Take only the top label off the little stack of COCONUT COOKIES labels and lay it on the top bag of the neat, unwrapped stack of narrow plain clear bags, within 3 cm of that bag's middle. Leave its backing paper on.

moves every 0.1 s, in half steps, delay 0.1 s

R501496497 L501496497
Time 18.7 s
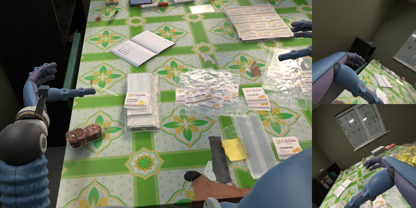C542 R577607423417525549549492587116t515473639i523611642m506611642r489611637e666688315 L440618404555524580581508442116t515527639i523389642m506389642r489389637e438697262

R501490497e473508496 L501490497e512500507
R501474497e431512491 L501474497e527492515
R501456497e406504489 L502456499e538478520
R501448497e406490489 L499446498e538466520
R501452497e413482487 L501450497e536464517
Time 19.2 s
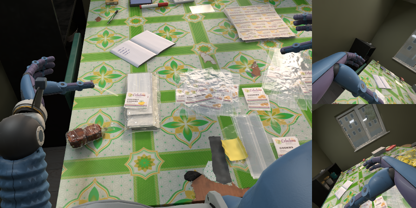C542 R577599422416525549548492587116t515473639i523611642m506611642r489611637e650688314 L440611403555524580581508442116t515527639i523389642m506389642r489389637e444693267

R500462500e422480481 L502462499e534464508
R500476500e430490482 L502478499e532478505
R502492499e448502487 Le522494504
Re472508495 L502500499
hold
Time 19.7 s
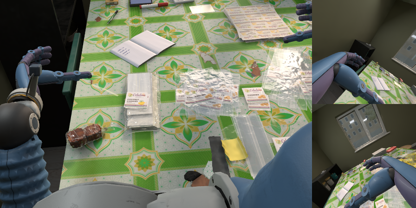C542 R577595422417525549549492587116t515473639i523611642m506611642r489611637e636686311 L440606403555524580581508441116t515527639i523389642m506389642r489389637e451688268

hold
hold
L506500501503508508500t500499500i500501500m500501500r500501500
L510506508506516515500t500496502i500505500m500505500r500505500
L515514514507526524500t500493502i500508500m500508500r500508500
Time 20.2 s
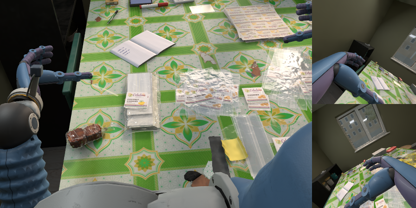C542 R577595422417525549549492587116t515473639i523611642m506611642r489611637e635686311 L441607404557525578578511439116t515526639i523390642m506390642r489389637e449688267

L520518518509532530500t500491502i500510500m500510500r500510500
L521518520511536534500t500489501i500510500m500511500r500510500
L524518520512536535500t500491503i500511500m500511500r500511500
L525518522510536536500t500488501i500511500m500511500r500511500
L527516522510536536500t500488501i500511500m500511500r500511500
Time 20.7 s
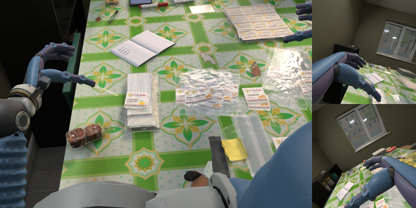C542 R577594422417525549549492587116t515473639i523611642m506611642r489611637e635686311 L446613409569538562551536422091t515512643i523406642m506406642r490405637e424677259

L527516522510538536500t500489498i500510500m500511500r500511500
L529516521510538536500t500495499i500510500m500511500r500511500e399422526
L529514521511536534500i500511500m500510500r500511500
L529514521511536534500t500496499i500511500m500510500r500510500
L530514523510536536500t500495500i500511500m500510500r500510500
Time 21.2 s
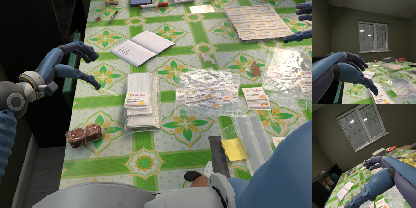C542 R577595422417525549549492587116t515473639i523611642m506611642r489611637e635686311 L453619414571556543509553416062t515500643i523423642m506424642r490423637e396657263

L530514523510536536500t500493501i500505500m500505500r500505500
L529514521510538536500t500490501i500504500m500504500r500504500
L531516520510538536500t500489501
L531516520510536536500t500497501i500503500m500502500
L532516519509536535500t500489501i499507498m500504499
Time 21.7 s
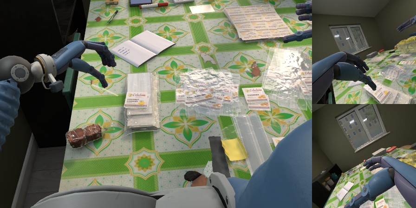C542 R577594422417525549549492587116t515473639i523611642m506611642r489611637e635686311 L460626419561575527464556426041t515488644i523432642m506432642r490432637e386646279

L531516520509536535500t499498500i500499500m501500500
L532518519512536535500t500496500i500501500m500501500
L531518517512536535500t500502499i501496501m500498500
L531520517510536536500
L530520519509536535500m500499500
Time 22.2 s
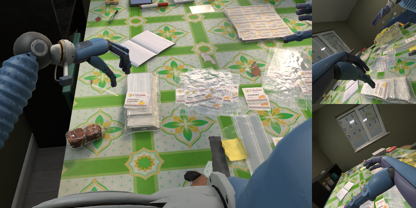C542 R577594422417525549549492587116t515473639i523611642m506611642r489611637e635686311 L467632424542589517426545449036t515484644i523434642m506433642r490432637e386641298

L530522516509536535500
L529524514510536536500
L528526512510536536500
L527528511510536536500
L526528509509536535500
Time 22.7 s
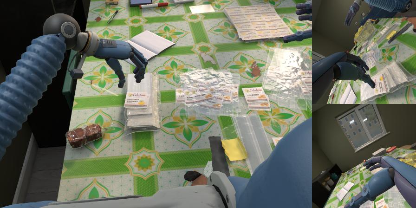C542 R577594422417525549549492587116t515473639i523611642m506611642r489611637e635686311 L473640428517597516404520480036t515484644i523433642m506432642r490432637e389636316

L520524508509530530500
L515520504507524524500
L511514502505518518500
L507508500503512512500
L504502499502506506500
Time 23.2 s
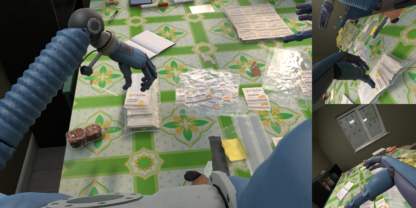C542 R577594422417525549549492587116t515473639i523611642m506611642r489611637e635686311 L475647430498598520400498504036t515484644i523433642m506432642r490432637e392633327

L503498498501502502500
hold
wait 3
L503494498
hold
L503494498
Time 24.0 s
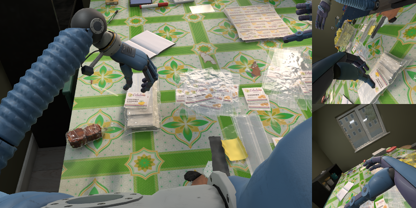C542 R577594422417525549549492587116t515473639i523611642m506611642r489611637e635686311 L476647430497598521400496506036t515484644i523433642m506432642r490432637e393633327

hold
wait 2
Le488482503
L503496498e472456505
Le463440506
Le465438505
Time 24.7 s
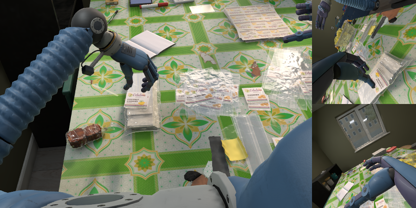C542 R577594422417525549549492587116t515473639i523611642m506611642r489611637e635686312 L476647430497598521400496506036t515484644i523433642m506432642r490432637e390629328

Le467440505
Le471440508
Le474440508
Le482456505
hold
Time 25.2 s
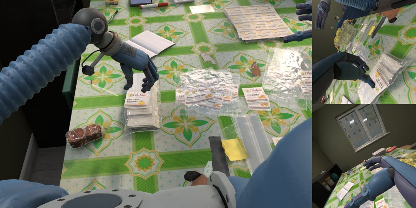C542 R577594422417525549549492587116t515473639i523611642m506611642r489612637e635686311 L476647430497598521400496505036t515484644i523433642m506432642r490432637e381612329

hold
hold
Lt500496500
Lt503479500
Lt503478500
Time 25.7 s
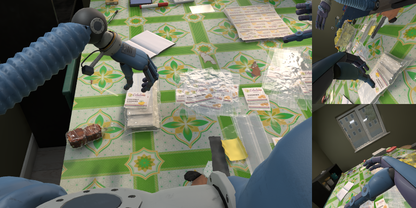C542 R577594422417525549549492587116t515473639i523611642m506611642r489611637e635686311 L476647430497598521400496505034t515481644i523433642m506432642r490432637e380610329

Lt503479499
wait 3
Lt500499500
hold
hold
L503516501
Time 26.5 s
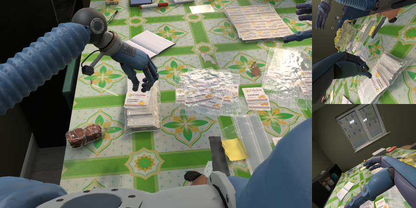C542 R577594422417525549549492587116t515473639i523611642m506611642r489611637e635686311 L476647430497598521400496506009t519456644i523433642m506432642r490432637e380610329

L506536501
L506546501
L507542503501500502500
L506536501
L504528499
